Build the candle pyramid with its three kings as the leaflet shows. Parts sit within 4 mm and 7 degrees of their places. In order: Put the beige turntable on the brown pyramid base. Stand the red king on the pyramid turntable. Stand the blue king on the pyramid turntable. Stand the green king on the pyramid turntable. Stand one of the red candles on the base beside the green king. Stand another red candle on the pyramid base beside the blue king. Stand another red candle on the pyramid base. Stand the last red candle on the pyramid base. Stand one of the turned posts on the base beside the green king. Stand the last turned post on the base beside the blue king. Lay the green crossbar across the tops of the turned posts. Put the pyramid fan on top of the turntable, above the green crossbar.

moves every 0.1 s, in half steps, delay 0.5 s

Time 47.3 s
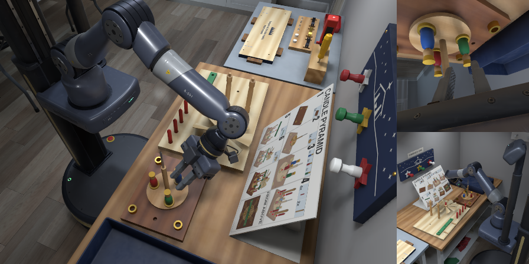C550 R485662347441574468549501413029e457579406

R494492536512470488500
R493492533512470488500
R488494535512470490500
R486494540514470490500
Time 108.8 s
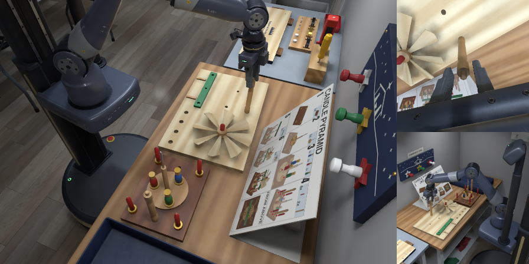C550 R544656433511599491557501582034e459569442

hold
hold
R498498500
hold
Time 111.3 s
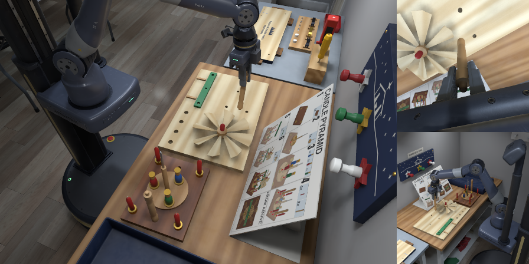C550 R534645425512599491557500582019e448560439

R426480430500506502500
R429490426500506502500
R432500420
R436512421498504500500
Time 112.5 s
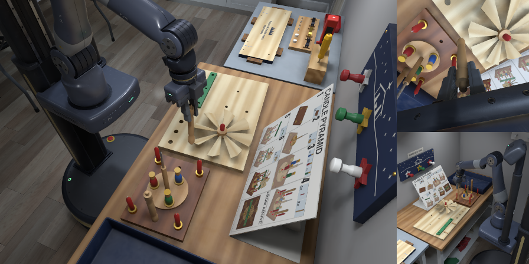C550 R491644379511599490564501577019e422549427

hold
hold
hold
hold
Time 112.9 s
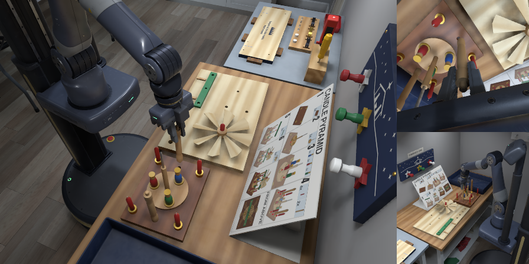C550 R483651370510599490565501576019e422550423

hold
R500500502
hold
R500498502
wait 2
R500500500
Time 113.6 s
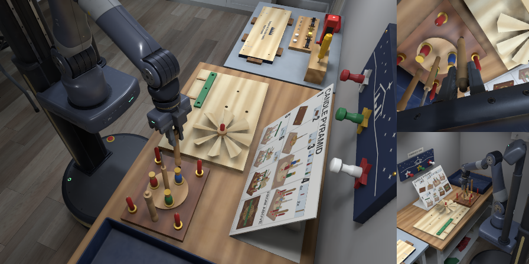C550 R483651369510599489565501576019e422550422

R500504500
R500508500
R498510500
R498510500
R500510500
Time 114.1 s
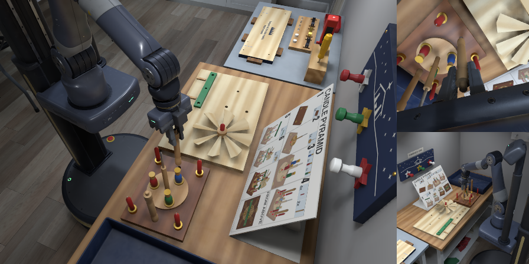C550 R484651370510599489565501576019e422550422

R500512502
R498510502
R498510500
R498510500
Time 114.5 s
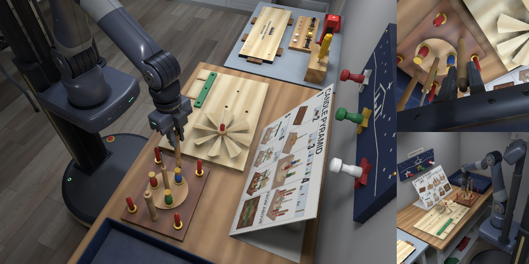C550 R484654370510599489565501576019e423551422

R498510500
R498510500
R498508500
R498504500
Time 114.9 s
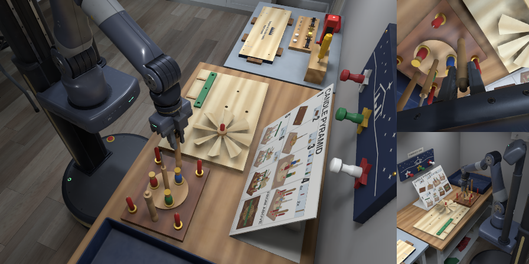C550 R484656370510599489565501576019e424551421

hold
hold
R500502500500500500512
hold
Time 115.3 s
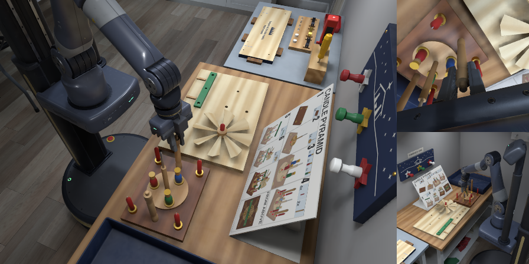C550 R484658370510599490565501576019e425552420

hold
hold
R498486502
R495466503
R494446513500506500500
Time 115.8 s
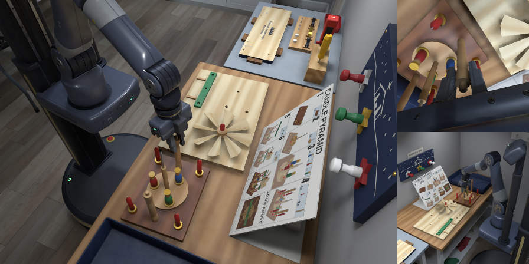C550 R484659370510599490565501576031e425552420

R494432525500514500500
R497438546502524502508
R501462567504532503500
R510488579504536503500
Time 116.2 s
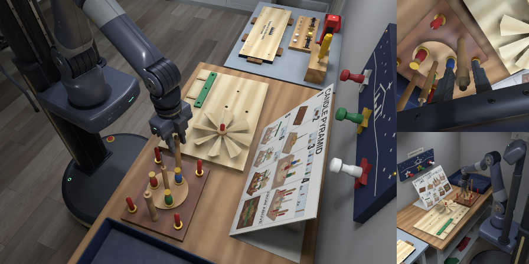C550 R483656370510599490565501576031e424551421

R513504581504536503500
R517514582506536503500
R520522580506536503500
R522526578506538501500
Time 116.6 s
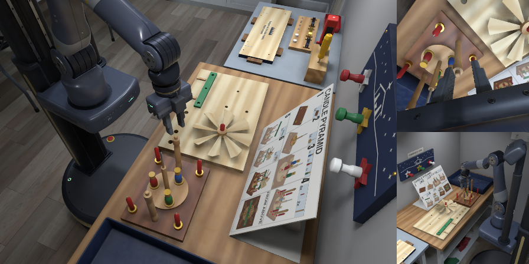C550 R483644380508599489577501564039e418547429

R522530576504538501500
R526534581504536501500
R527540587506536501500
R526540591506534501500
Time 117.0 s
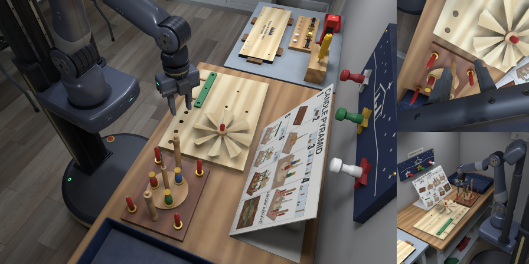C550 R487646397503600490591501541039e419547434

R528542594504532499500
R527542595504528499500
R525540595504526499500
R525540595504524499500
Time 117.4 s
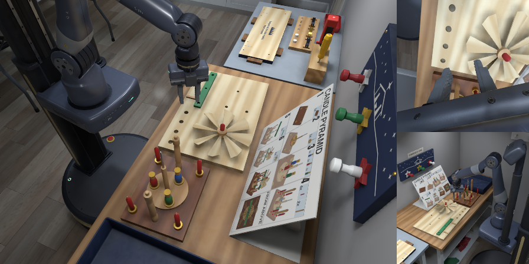C550 R493654415500600493599501514039e426548437

R523540595504524499500
R522540593504524499500
R519538584504522499500
R516534567502518498500
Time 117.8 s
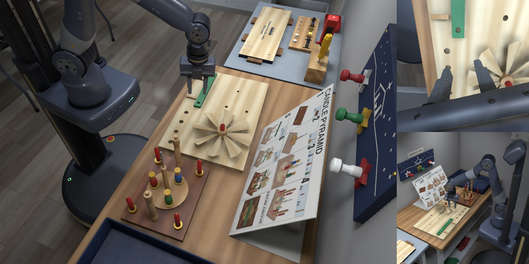C550 R499663436498600496600501493039e435552443

R511528548502518498500
R506518527502514498500
hold
R500500500502500500500
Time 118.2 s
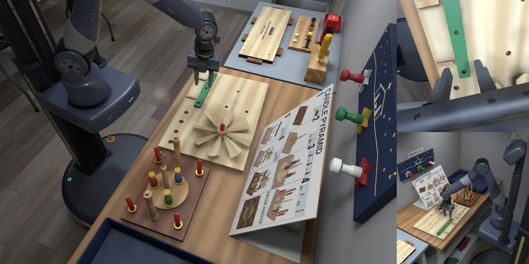C550 R504672457498600499597501475039e443557451

hold
hold
R500514502503500505500
R500528502505500507500
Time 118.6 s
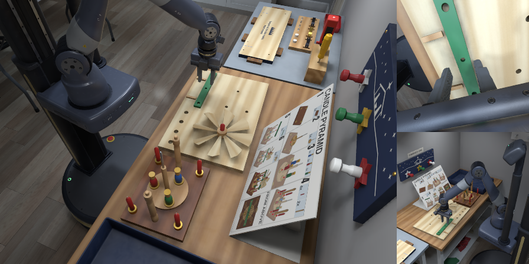C550 R506677464499600499594501466039e447560454

R500536500503500505500
R498534502
R496528501
R496518499
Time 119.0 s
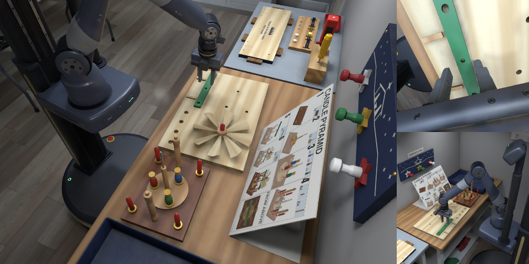C550 R506678464497600501594503466039e449561454

R498508498
hold
hold
R498498500500500500479
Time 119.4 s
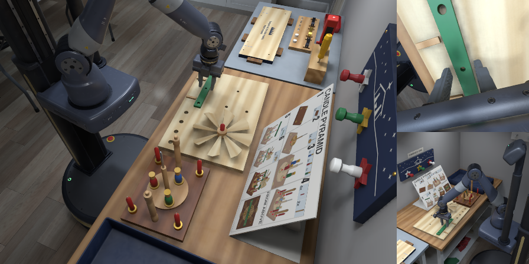C550 R506686465495600502594506467039e454565454

hold
hold
hold
R498496500
R498484500
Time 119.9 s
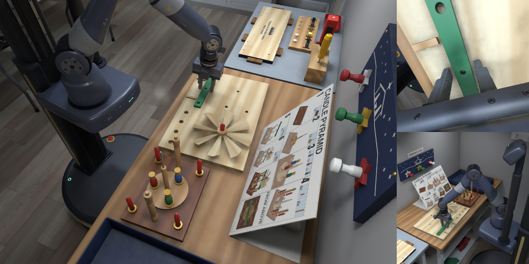C550 R506687465495600502594505467039e454565454

R497470495
R493460479
R488458462
R487462457
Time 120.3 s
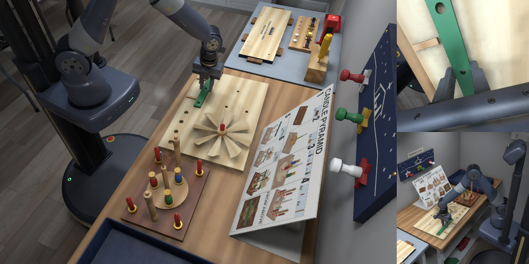C550 R506687465495600502594506467027e454565455

R486470461
R491484478
hold
hold
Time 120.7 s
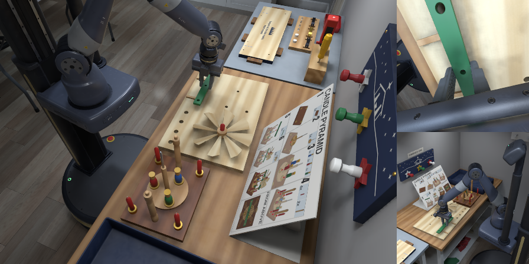C550 R506680462495600502594505467027e449561452

hold
R493488481
R486474459
R479458438
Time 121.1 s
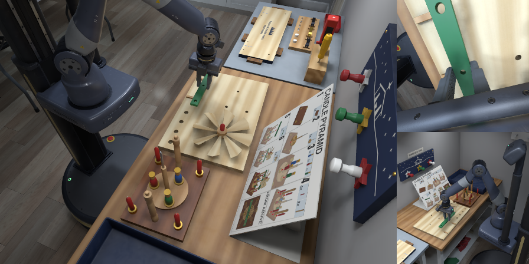C550 R504675455495600502594505467027e446558449

R477450428
R475444417
R473444415
R473442413
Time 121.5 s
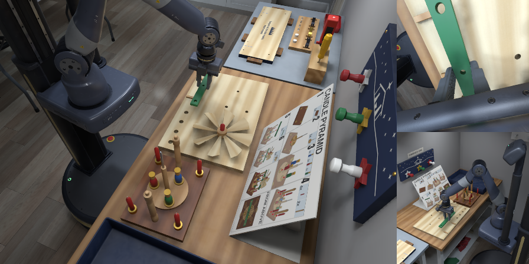C550 R503674453495600502594505467027e444557447

R475440413
R477440415
R477438415
R478432420
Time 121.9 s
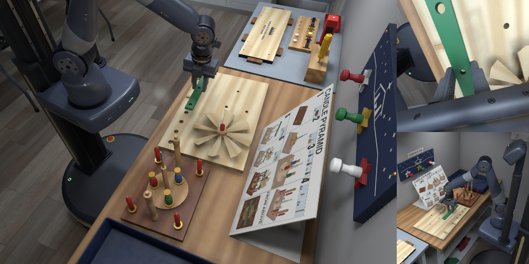C550 R498663436495600503594505467027e434552441

R478426422500500502500
R478432422
R477440415
R476456407
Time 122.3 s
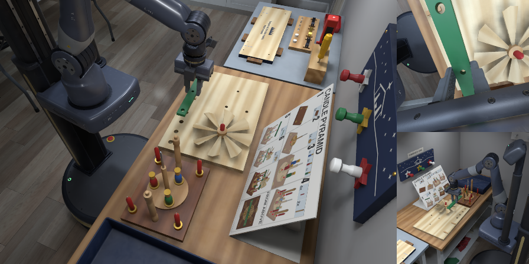C550 R493650418495600503594505466027e425548436

R473472401
R474486399
R476490397500500500500
R476494397
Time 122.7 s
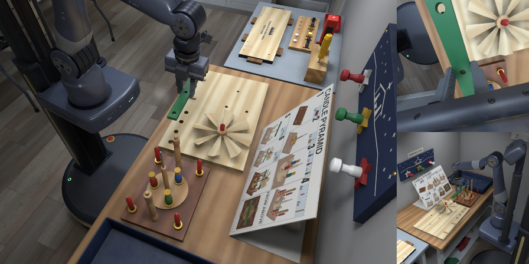C550 R488635400495600503594506466027e420547433

R476498397
R476502407
R480504422
R483506439
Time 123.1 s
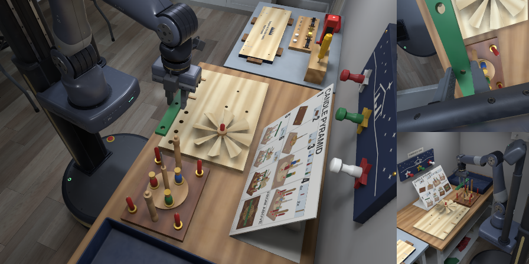C550 R483629379494600503594506466027e422549425

R489508458500500502500
R493504479
R497500493
hold
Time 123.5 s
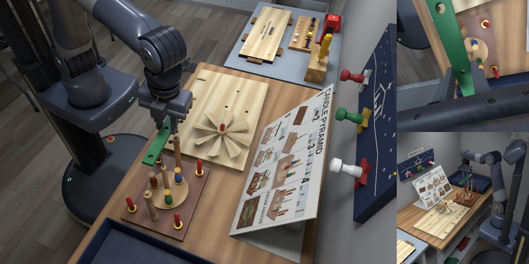C550 R478629357494600503594507466027e425554414

hold
hold
hold
R500502502
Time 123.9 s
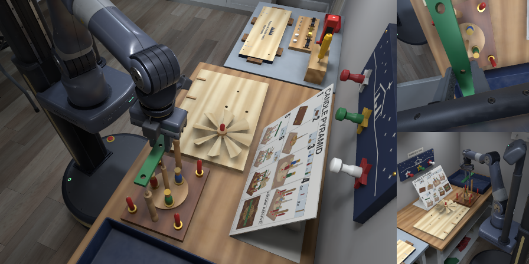C550 R476631350493600503594507466027e426556410

R497506504
R495508503500500498500
R496508501
R496508501
R498510502
R498510502
